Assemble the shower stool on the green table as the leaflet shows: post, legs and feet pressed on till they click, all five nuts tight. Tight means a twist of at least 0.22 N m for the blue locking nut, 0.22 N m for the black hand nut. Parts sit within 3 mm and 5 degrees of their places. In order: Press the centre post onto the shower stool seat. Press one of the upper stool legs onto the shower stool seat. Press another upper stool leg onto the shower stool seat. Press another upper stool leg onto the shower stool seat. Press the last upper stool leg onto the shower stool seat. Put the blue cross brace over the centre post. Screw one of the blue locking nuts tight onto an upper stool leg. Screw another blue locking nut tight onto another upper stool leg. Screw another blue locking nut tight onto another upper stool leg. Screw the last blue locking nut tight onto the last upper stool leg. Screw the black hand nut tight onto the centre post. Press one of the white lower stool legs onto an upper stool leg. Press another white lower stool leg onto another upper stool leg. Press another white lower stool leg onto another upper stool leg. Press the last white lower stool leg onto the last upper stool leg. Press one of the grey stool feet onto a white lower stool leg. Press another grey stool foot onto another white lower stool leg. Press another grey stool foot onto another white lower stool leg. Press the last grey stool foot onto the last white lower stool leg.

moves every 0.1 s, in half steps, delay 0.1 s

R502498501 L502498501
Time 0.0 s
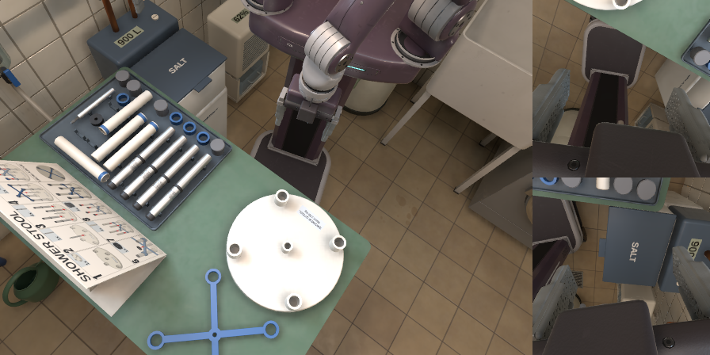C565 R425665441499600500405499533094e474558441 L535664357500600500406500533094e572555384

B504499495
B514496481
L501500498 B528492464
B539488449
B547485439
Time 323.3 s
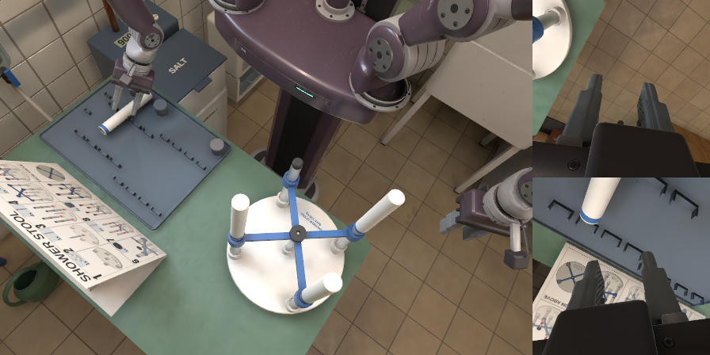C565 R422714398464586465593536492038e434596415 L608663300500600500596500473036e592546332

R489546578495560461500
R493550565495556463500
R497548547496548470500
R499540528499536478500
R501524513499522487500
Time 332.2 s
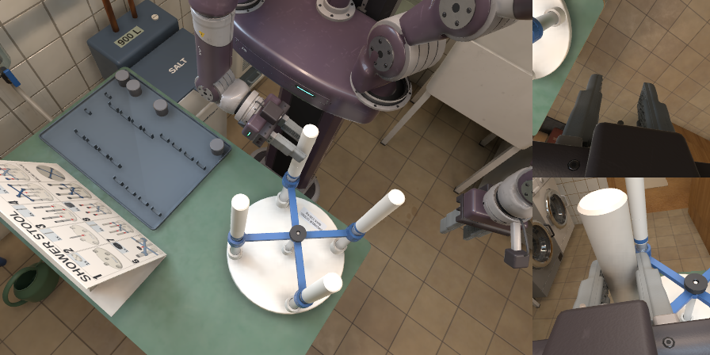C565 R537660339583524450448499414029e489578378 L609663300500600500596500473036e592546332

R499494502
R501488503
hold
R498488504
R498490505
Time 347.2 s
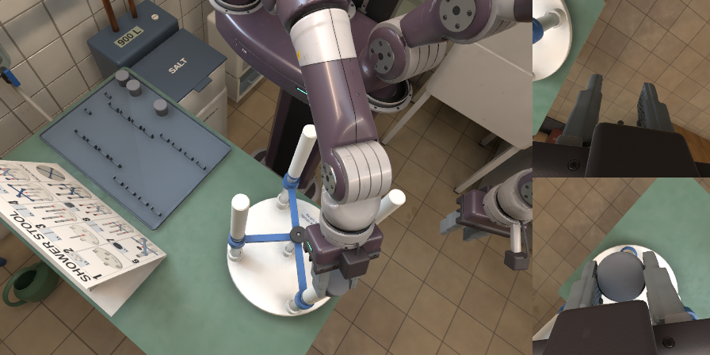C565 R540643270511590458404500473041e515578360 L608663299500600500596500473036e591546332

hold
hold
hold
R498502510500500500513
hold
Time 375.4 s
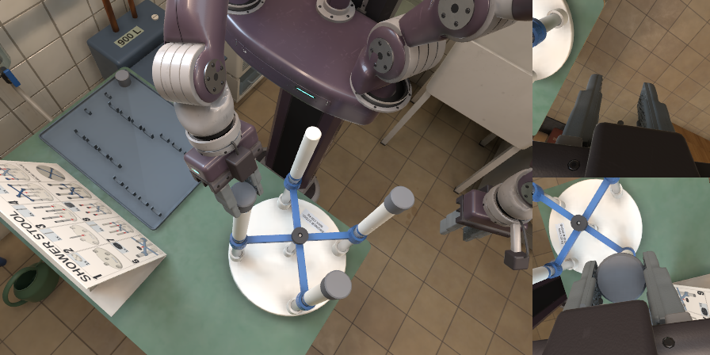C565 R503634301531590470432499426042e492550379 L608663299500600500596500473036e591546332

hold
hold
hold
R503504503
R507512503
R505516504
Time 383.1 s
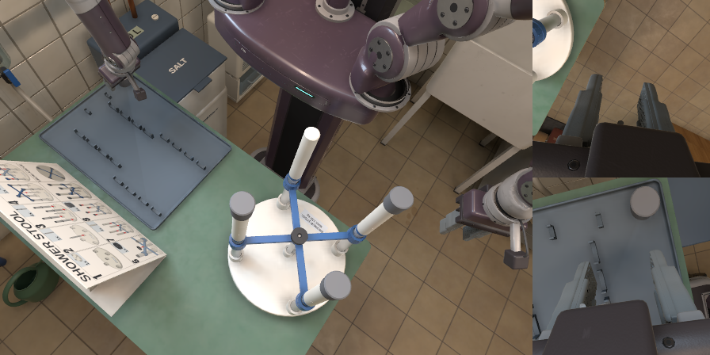C565 R415714422471588538570493571054e429594398 L608663300500600500596500473036e592546332

R478564569505556513500
R486550553504542511500
R492536538501530507500
R497520521500516504500
R500508509
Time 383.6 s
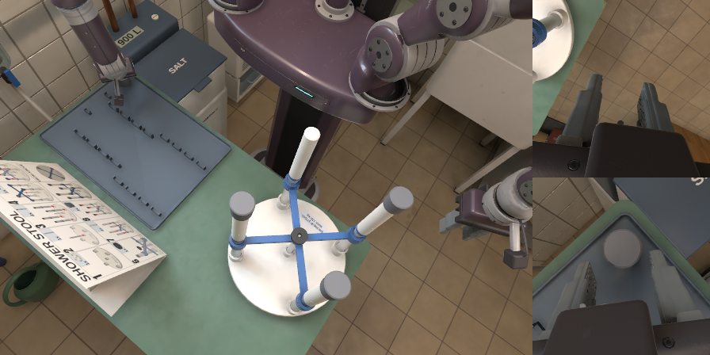C565 R409729438482584551594500533054e422611408 L608663300500600500596500473036e592546332

hold
R502498501500500500500
hold
hold
hold
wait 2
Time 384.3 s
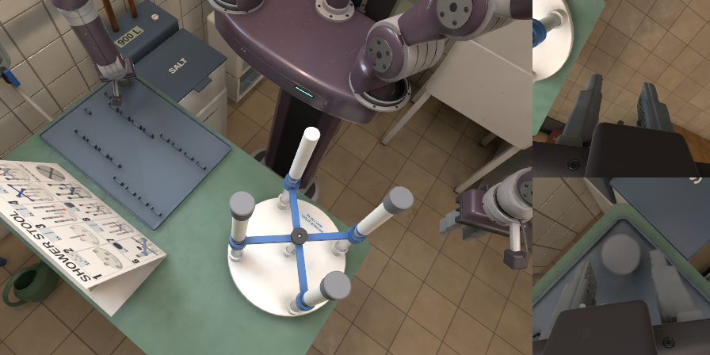C565 R409730438483584552595500531054e421612409 L608663300500600500596500473036e591546332

R502500501
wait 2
R499510506
R496520514
R496530520
R495534522
R496528520
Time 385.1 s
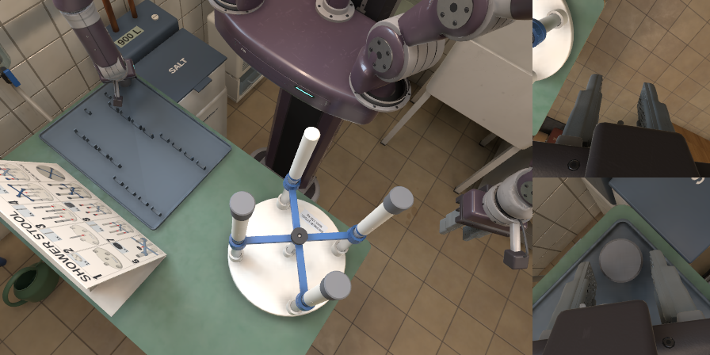C565 R409734441483584552595500531054e421616411 L608663300500600500596500473036e592546332

R496518514
R499508506
R499502502
hold
hold
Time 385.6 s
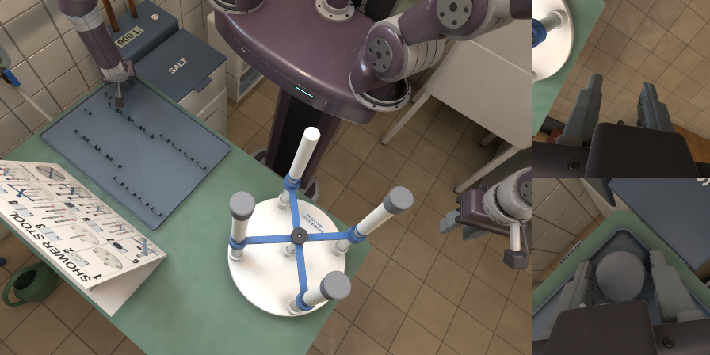C565 R408739444483584552595500531054e421621414 L608663300500600500596500473036e592546332

R502498501500500500460
R502498501500500500460
R502500501500500500460
R501500503500500500490
R501496503500500500490
R502476501500500500490
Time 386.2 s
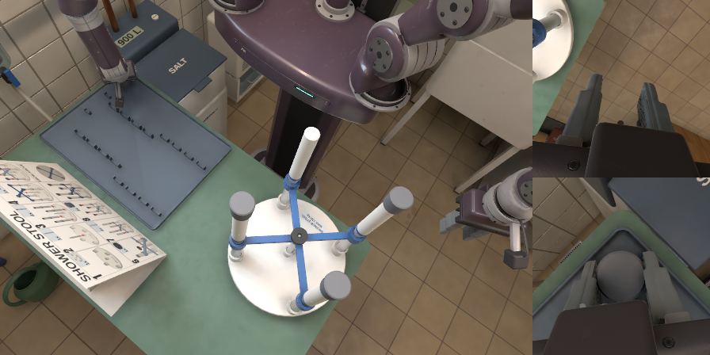C565 R408738444483584552595500531041e421621414 L608663300500600500596500473036e591546332

R500456500
R501442498501496498500
R505436493500486496500
R515426476497466488500
R524416460494446480500
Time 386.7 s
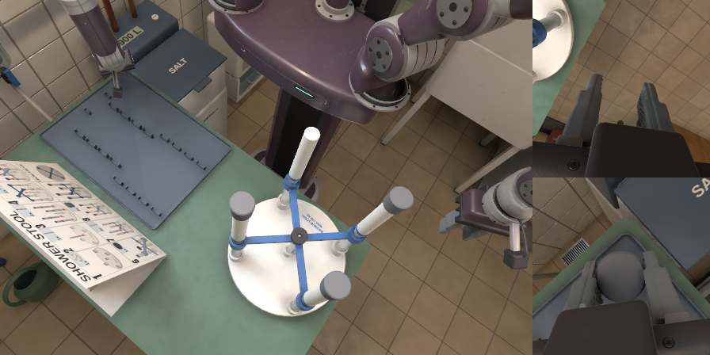C565 R408725442481584550592498538041e421610413 L608663300500600500596500473036e591546332

R532414446493436475500
R540418439492432474500
R543422432491432476500e533406475 Le499500502
R549428428490434478500
R551434424489436480500
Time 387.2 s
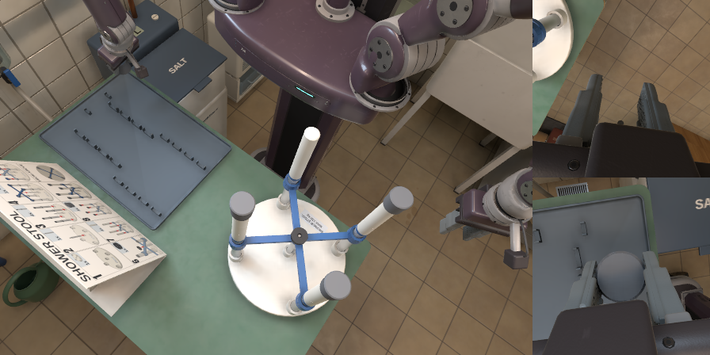C565 R418704426474592530553487584041e428584408 L608663300500600500596500473036e591546332

R553436420489438480500
R556438418488440482500
R556442418488442484500
R558444418488444484500
R560444419489444484500
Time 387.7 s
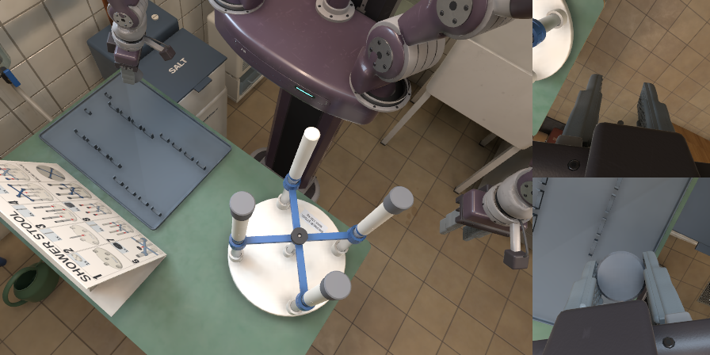C565 R432688405478597508500491600041e444564401 L608663300500600500596500473036e591546332

R563444421489444486500
R566444424490444487500
R569442428491442490500
R571442429492442492500
R572440431492442494500
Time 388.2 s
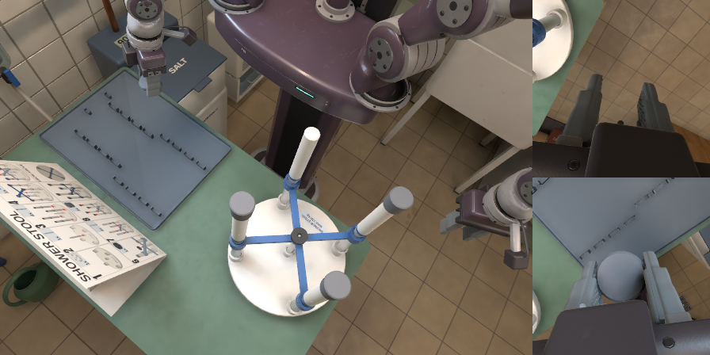C565 R449673384487599492451500587041e464549398 L608663300500600500596500473036e591546332

R576438433492440494500
R577436434490440498500e588474554
R581436435489438500500 Le501500498
R584438439487438499500
R586440439486440498500
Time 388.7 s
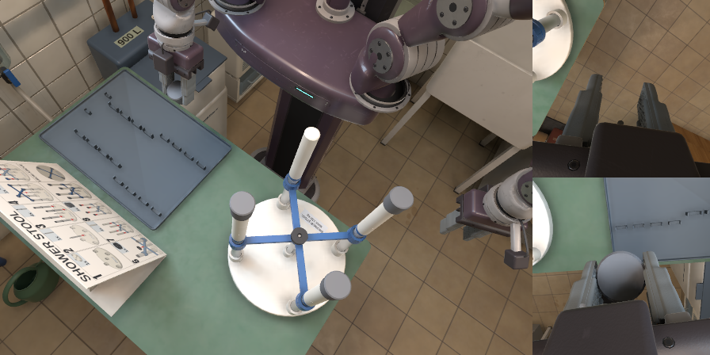C565 R470658367495598481413505549041e485541406 L609663300500600500596500473036e591547333

R589444443484440497500
R591444446482438496500
R595444452483438495500e520494533
R598444456483438495500e514492524
R600444457481436494500e510490511 Le500498500
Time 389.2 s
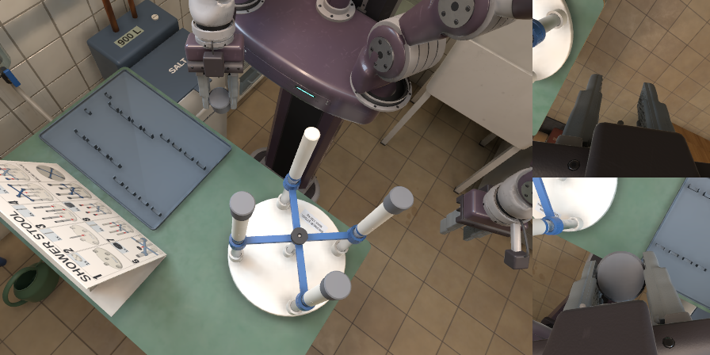C565 R491646355507595469400508501041e495538416 L608663300500600500596500473036e592546332

R599448458482436492500e507496503
R600450461482434492500e507498494
R601454464482432492500e507500484
R597464468482432492500e508504471
R589474472482432492500e508510462
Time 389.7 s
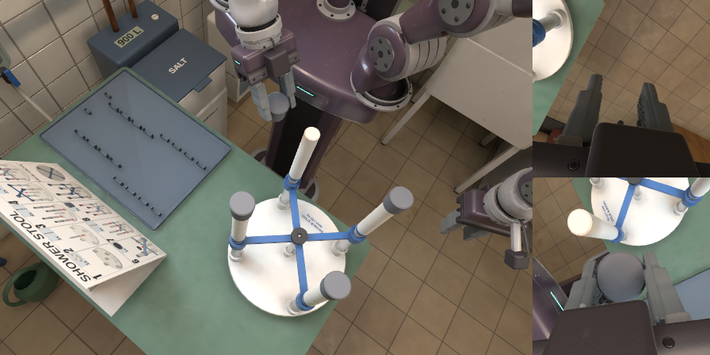C565 R520632343533589467421507439041e497536416 L608663300500600500596500473036e592546332

R575490478484436493500e509514454
R560506483487442494500e510516448
R542514490488454497500e509516454
R526516496492468499500
R511510500495484498500
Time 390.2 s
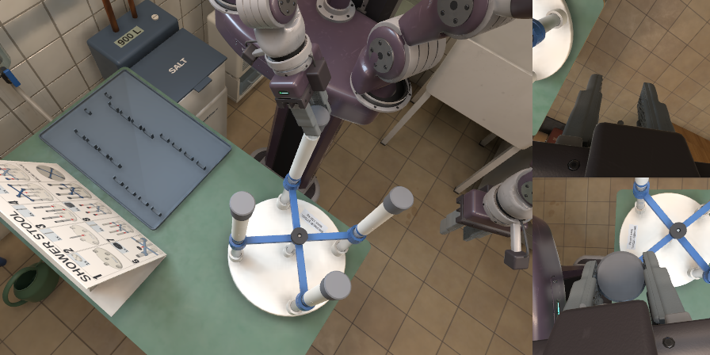C565 R536633338549584478460500408041e500539404 L608663300500600500596500473036e591546333

R502502501498494499500
R499498502
hold
hold
hold
hold
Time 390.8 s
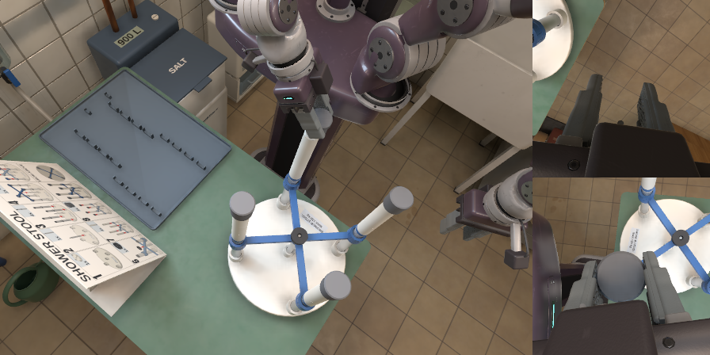C565 R537634338550584480464499407041e500540402 L608663300500600500596500473036e591546333

R497498503
hold
hold
hold
R497506501
R496514500
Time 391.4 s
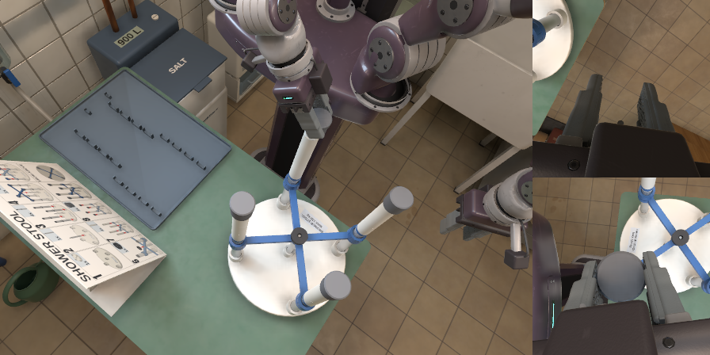C565 R537634338550584480464499407041e500540402 L608663300500600500596500473036e591546333

R496518500
R495520502498500499500
R497524503
R498528504
R499526502
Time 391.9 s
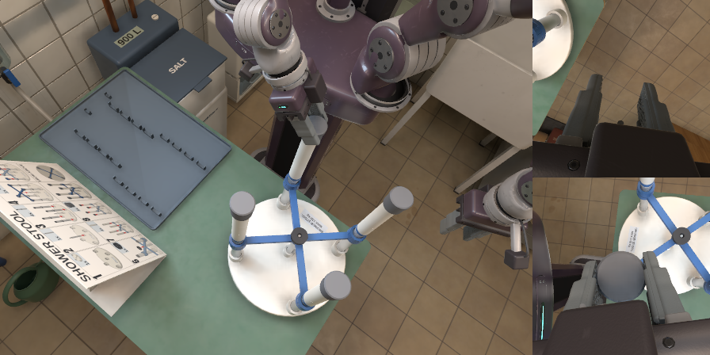C565 R536640338551584479464498407041e500542399 L608663300500600500596500473036e591546333

R498524504
R498520504501500503500
R497516501
R497522503503500503500
R497526501
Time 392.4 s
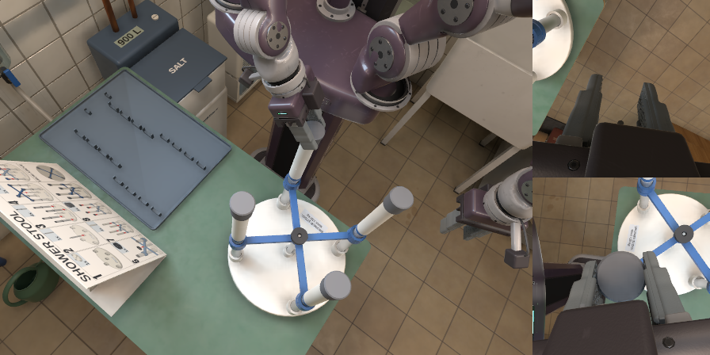C565 R536644338550584479464498407041e501544396 L609663300500600500596500473036e591546333

R497528501
hold
hold
hold
R499512502502500501500
R499502502500500500500
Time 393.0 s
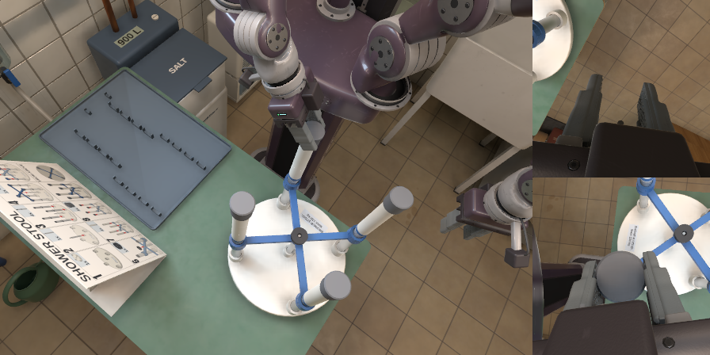C565 R536644338550584479464498407041e501544395 L609663300500600500596500473036e591546332

R499494502
R499486502
hold
R498486504
hold
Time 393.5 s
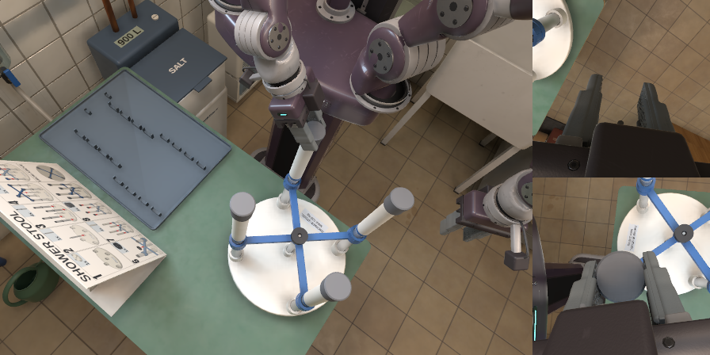C565 R537644338550584480464499407041e501544396 L608663299500600500596500473036e591546333

hold
hold
hold
R498500504
R498506504
R498506504
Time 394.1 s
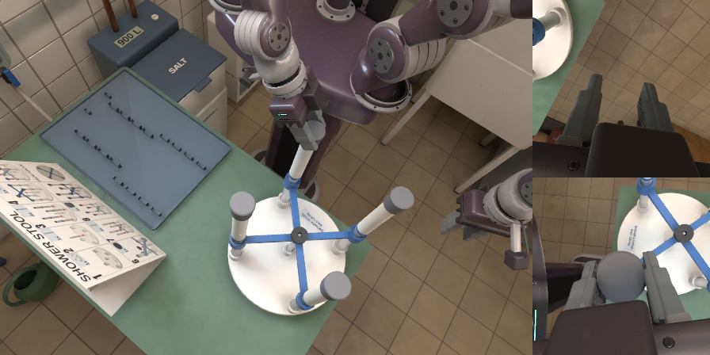C565 R536644338550584480464499407041e501544396 L608663300500600500596500473036e591546333

hold
hold
R499500502501500498500
hold
hold
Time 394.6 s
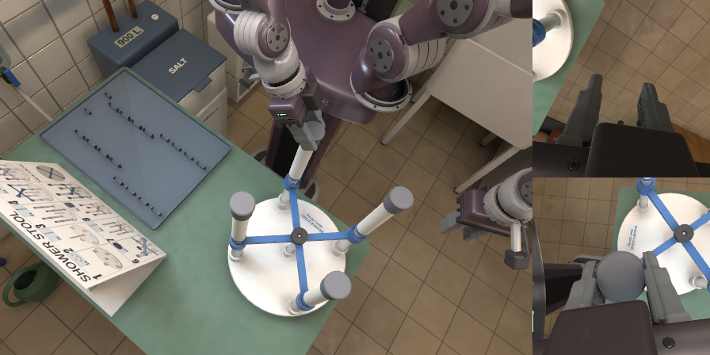C565 R536644338550584479464498407041e501544396 L608663300500600500596500473036e591546333

R499500502500500500513
hold
hold
hold
R498496504
R498478504
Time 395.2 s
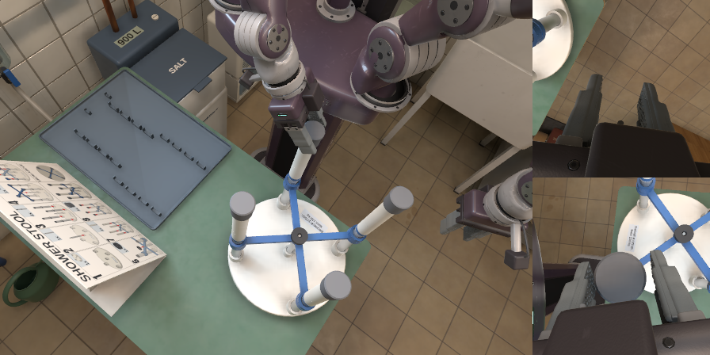C565 R537644338550584479464498407054e501544396 L608663300500600500596500473036e591546333

R497458503
R489448506499498497500
R476448514500498496500
R448464523500498496500
R424482530
